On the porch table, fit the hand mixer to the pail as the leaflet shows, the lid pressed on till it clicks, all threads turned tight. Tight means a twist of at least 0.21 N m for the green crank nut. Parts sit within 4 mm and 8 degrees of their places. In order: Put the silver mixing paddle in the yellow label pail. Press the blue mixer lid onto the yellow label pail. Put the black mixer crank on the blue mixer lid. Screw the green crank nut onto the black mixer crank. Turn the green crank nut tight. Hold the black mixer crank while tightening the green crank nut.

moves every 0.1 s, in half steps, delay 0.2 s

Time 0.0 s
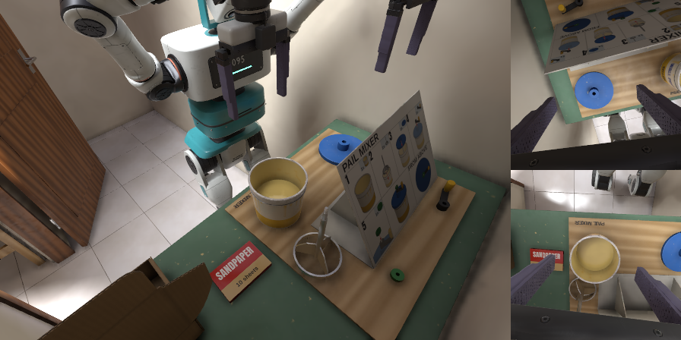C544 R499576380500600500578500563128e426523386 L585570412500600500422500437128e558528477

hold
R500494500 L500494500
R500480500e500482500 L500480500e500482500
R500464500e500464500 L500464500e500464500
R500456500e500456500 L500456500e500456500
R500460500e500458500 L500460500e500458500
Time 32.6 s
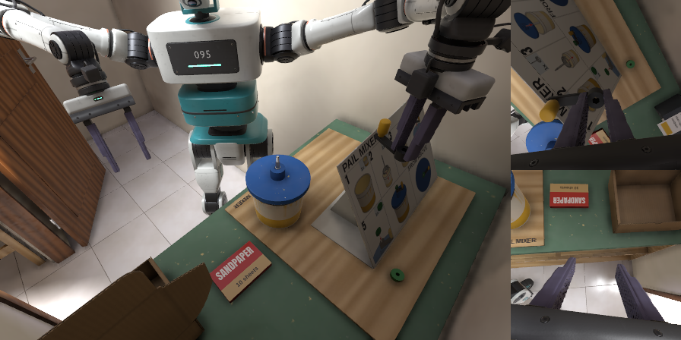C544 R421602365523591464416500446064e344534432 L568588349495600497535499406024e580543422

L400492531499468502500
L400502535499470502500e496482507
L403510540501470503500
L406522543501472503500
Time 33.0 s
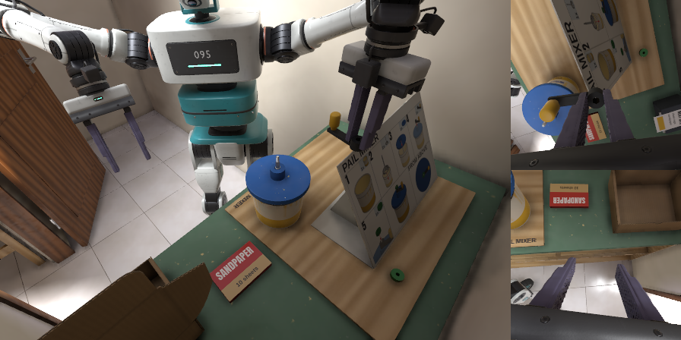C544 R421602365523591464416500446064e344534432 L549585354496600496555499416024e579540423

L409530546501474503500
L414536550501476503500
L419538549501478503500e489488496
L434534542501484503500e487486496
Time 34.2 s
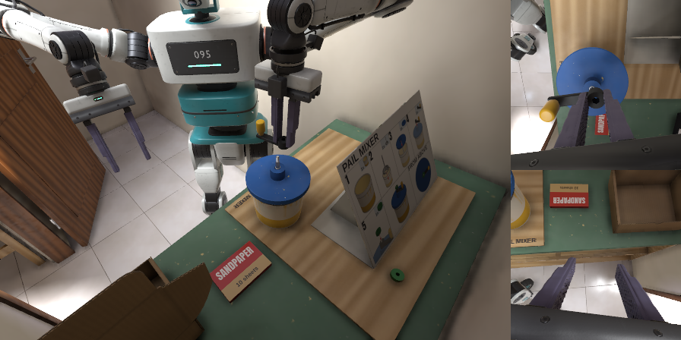C544 R421602365523591464416500446064e344534432 L513597372496600495580500440024e574534421

L479536493
L492540498
L500536500
L502528501
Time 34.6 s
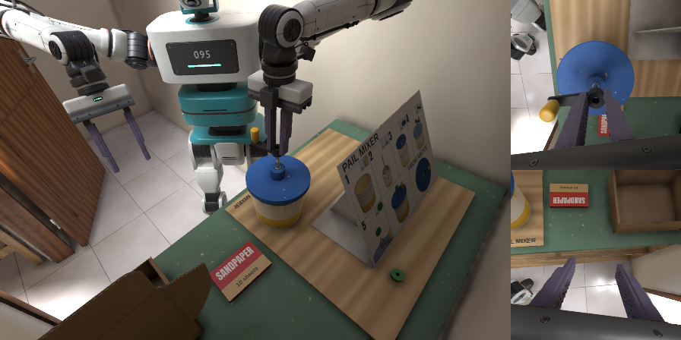C544 R420602365523591464416500446064e344534432 L509603371497600495579500439024e572535418

L500522500
L500520500
L500512500
hold
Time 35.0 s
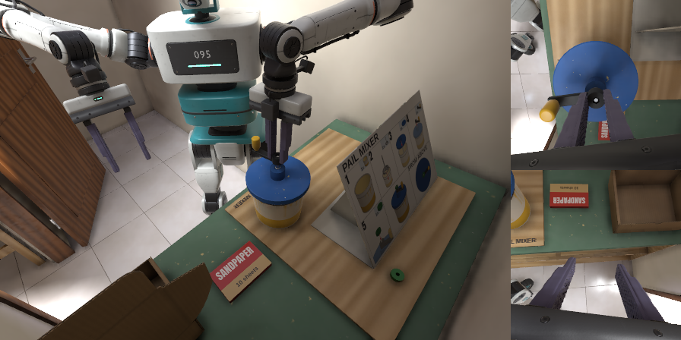C544 R421602365523591464416500446064e344534432 L509609371496600495579500439024e573537417

hold
L500510500500500500522
L500522500
hold
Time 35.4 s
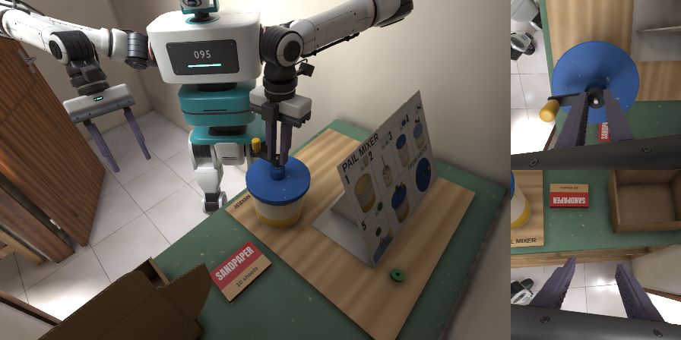C544 R421602365523591464416500446064e344534432 L509610371496600495579500439024e573538417

L500506500
hold
hold
hold
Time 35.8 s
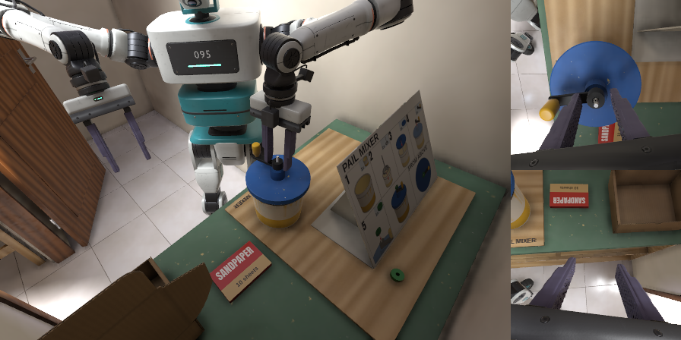C544 R421602365523591464416500446064e344534432 L509613371496600495579500439046e573539416

hold
L500480500
L500458500e499482510
L501442503e496476513
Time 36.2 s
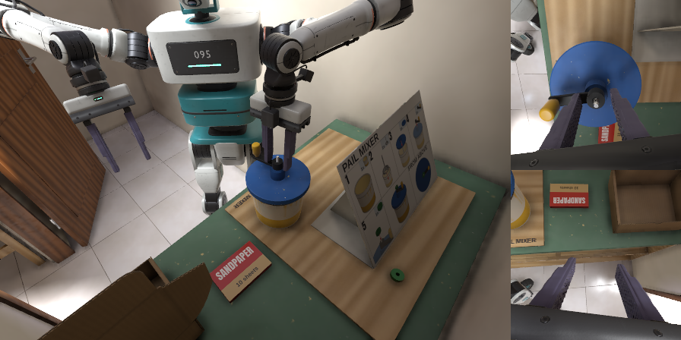C544 R421602365523591464416500446064e344534432 L509613371496600495579500439046e573539416

L501436503e496478511
L501444503e495482509
L502460501500502500500
L500478500
